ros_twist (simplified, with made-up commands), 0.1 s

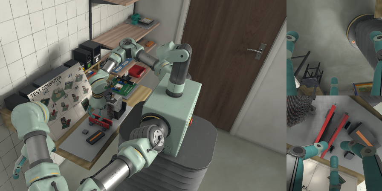R 429 -80 88, 0 0 -100, 1 100 0, 30, tips 0 -23 146, 20 11 147, -20 11 147. L 329 429 307, -1 0 -100, 30 -95 0, 142, tips 0 82 147, 71 -41 147, -71 -41 147. Base. Camera -89 765 1011, 24 -76 -60, -92 -38 12

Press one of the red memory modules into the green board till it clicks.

right_twist: {linear: {x: 0.000, y: 0.000, z: 0.000}, angular: {x: 0.00, y: 0.00, z: 0.00}}
right_gripper: {position: 0.030}
right_thumb: {thumb_x: 0.000, thumb_y: 0.000, thumb_z: 0.000}
right_index: {index_x: 0.000, index_y: 0.000, index_z: 0.000}
right_middle: {middle_x: 0.000, middle_y: 0.000, middle_z: 0.000}
left_twist: {linear: {x: 0.000, y: 0.000, z: 0.000}, angular: {x: 0.00, y: 0.00, z: 0.00}}
left_gripper: {position: 0.142}
left_thumb: {thumb_x: 0.000, thumb_y: 0.000, thumb_z: 0.000}
left_index: {index_x: 0.000, index_y: 0.000, index_z: 0.000}
left_middle: {middle_x: 0.000, middle_y: 0.000, middle_z: 0.000}
cmd_vel: {linear: {x: 0.000, y: 0.000}, angular: {z: 0.00}}
